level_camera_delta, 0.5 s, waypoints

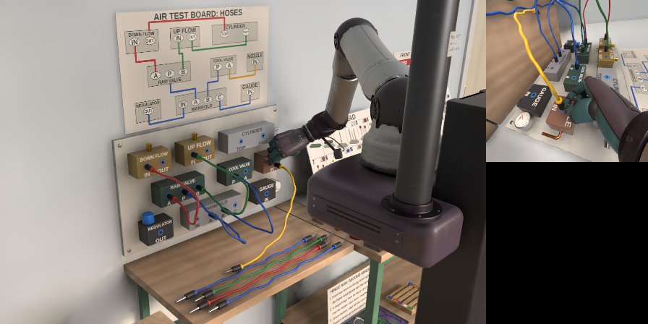R 101 550 1475, -48 69 54, -75 -1 -66, 0, tips 12 49 119, 16 60 125, 6 44 74, -10 40 66, -21 39 59. Base. Camera 1604, 0 35 94, 100 0 0

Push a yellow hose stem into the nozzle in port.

R502501502500501500524t507464506i499506500m500500501r500500500l500500500 B500500500
